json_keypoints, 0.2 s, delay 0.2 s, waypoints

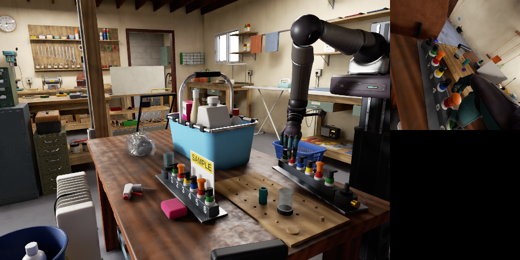R 351 -82 85, 8 3 -100, 83 56 8, 36, tips 15 22 124, 24 73 125, 7 72 125, -10 41 60, -21 40 55. Base. Camera 1165 652 435, -44 -87 -22, -89 45 -3
{"arm": {"points": [341.7, -84.8, 204.4, 327.6, -97.2, 82.6, 374.1, -65.9, 87.0], "thumb": [15.0, 21.5, 123.7], "index": [23.6, 73.5, 124.6], "middle": [6.6, 72.0, 124.6], "ring": [-9.7, 41.5, 60.0], "little": [-21.5, 40.1, 54.8]}, "base": [0.0, 0.0, 0.000]}

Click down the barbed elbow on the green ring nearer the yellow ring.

{"arm": {"points": [348.6, -82.0, 246.0, 328.7, -96.8, 125.5, 373.9, -66.4, 126.7], "thumb": [15.2, 21.9, 124.8], "index": [23.9, 72.0, 125.7], "middle": [6.2, 71.1, 125.6], "ring": [-9.6, 40.8, 64.0], "little": [-20.6, 39.3, 57.7]}, "base": [-0.2, 0.1, 0.000]}
